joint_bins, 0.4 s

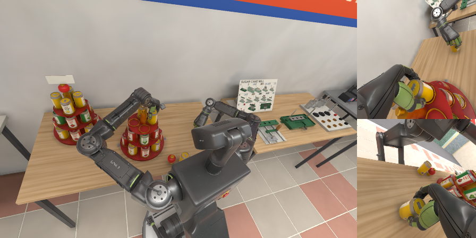R joints 71 67 -78 93 120 -87 -97, 388 -310 68, 1 1 -100, -50 87 1, 45, tips 15 15 124, 23 75 125, 6 76 125, -10 42 58, -22 41 53. L joints 98 32 -77 98 91 -71 14, 487 24 271, 0 1 -100, -58 82 1, 45, tips 15 -13 124, 24 -73 126, 6 -74 125, -11 -42 57, -22 -41 52. Torso joints 360. Base. Camera -124 352 972, 53 -46 -71, -50 -85 17

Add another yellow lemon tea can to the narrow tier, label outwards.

143 124 139 135 134 126 167 81 128 128 128 128 128 128 128 128 128 128 128 128 128 128 128 128 128 128 128 128 128 128 130 128 136 129 129 122 129 128 123 129 128 128 128 128 128 128 128 128 128 128
